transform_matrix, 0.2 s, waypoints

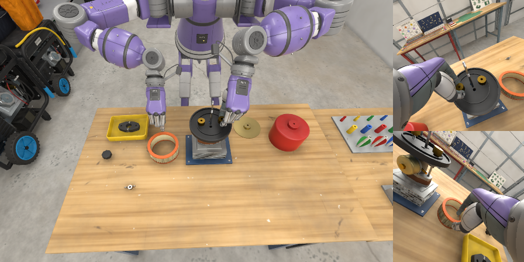R 508 -163 79, 17 0 -99, 99 0 17, 12, tips 15 28 125, 15 66 125, 7 44 74, -10 41 66. L 574 37 183, 0 -23 -97, -100 -1 0, 8, tips 15 -30 124, 16 -61 125, 7 -45 63, -10 -43 56. Base. Camera 939 -57 631, -59 2 -81, 3 100 1
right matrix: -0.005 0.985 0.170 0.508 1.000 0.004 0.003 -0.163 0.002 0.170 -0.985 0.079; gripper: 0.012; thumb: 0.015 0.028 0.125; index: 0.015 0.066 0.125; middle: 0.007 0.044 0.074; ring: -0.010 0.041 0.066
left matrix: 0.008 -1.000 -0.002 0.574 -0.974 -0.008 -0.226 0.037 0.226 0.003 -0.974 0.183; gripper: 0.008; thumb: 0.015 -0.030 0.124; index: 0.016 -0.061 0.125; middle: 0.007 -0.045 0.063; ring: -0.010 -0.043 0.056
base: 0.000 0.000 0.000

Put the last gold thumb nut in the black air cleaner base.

right matrix: -0.005 0.985 0.170 0.509 1.000 0.004 0.003 -0.163 0.002 0.170 -0.985 0.079; index: 0.015 0.066 0.126
left matrix: 0.009 -1.000 -0.004 0.574 -0.975 -0.008 -0.224 0.036 0.224 0.006 -0.975 0.179; gripper: 0.000; thumb: 0.016 -0.040 0.121; index: 0.017 -0.051 0.122
